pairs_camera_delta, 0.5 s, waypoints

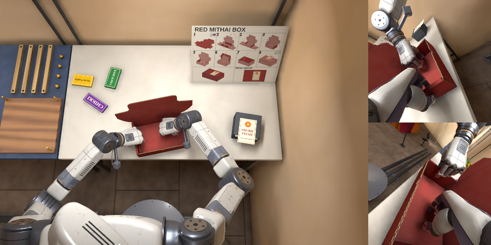R -68 55 1415, 5 25 97, -100 4 4, 15, tips 15 26 124, 14 69 126, 6 43 74, -10 40 66, -22 39 59. L -216 89 1380, -4 15 99, -95 29 -8, 0, tips 16 -35 123, 17 -54 122, 7 -46 61, -10 -43 56, -22 -42 51. Base. Camera 2188, 0 -29 -96

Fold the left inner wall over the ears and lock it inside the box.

R: position x=+4 y=+4 z=+11 rotation rx=-0.7 ry=+1.2 rz=-0.5 grip=+1 thumb thumb_x=+0 thumb_y=+1 thumb_z=+0 index index_x=+1 index_y=+1 index_z=+1 middle middle_x=+0 middle_y=+0 middle_z=+0 ring ring_x=+0 ring_y=+0 ring_z=+0 little little_x=+0 little_y=+0 little_z=+0 | L: position x=-4 y=+6 z=+18 rotation rx=-1.0 ry=-0.9 rz=+0.2 thumb thumb_x=+1 thumb_y=-17 thumb_z=-6 index index_x=+2 index_y=+9 index_z=-4 middle middle_x=+0 middle_y=+1 middle_z=+3 ring ring_x=+0 ring_y=+0 ring_z=+1 little little_x=+0 little_y=+0 little_z=+0 | base forward=+0 left=+0 turn_left=+0.0
